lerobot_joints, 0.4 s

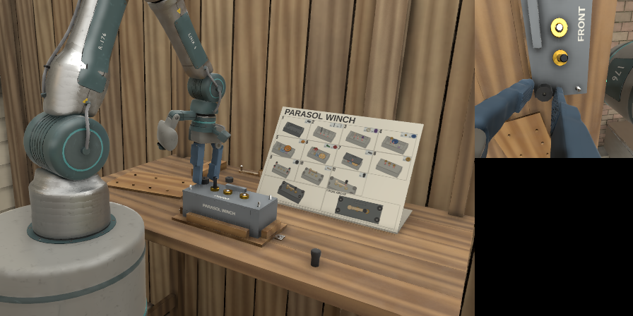R joints -3 15 131 2 38 -81, 399 25 98, -8 2 -100, -99 13 8, 36. Torso joints 169. Base. Camera -322 -802 465, 70 66 -27, 70 -72 4
{"j1.pos": -3.2, "j2.pos": 15.3, "j3.pos": 131.0, "j4.pos": 1.9, "j5.pos": 37.9, "j6.pos": -80.8, "grip.pos": 40, "t1.pos": 168.9, "forward.pos": 0.0, "left.pos": 0.0, "turn_left.pos": 0.0}

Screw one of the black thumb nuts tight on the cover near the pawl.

{"j1.pos": -3.9, "j2.pos": 15.3, "j3.pos": 131.1, "j4.pos": -5.5, "j5.pos": 37.0, "j6.pos": -127.2, "grip.pos": 40, "t1.pos": 168.9, "forward.pos": 0.0, "left.pos": 0.0, "turn_left.pos": 0.0}
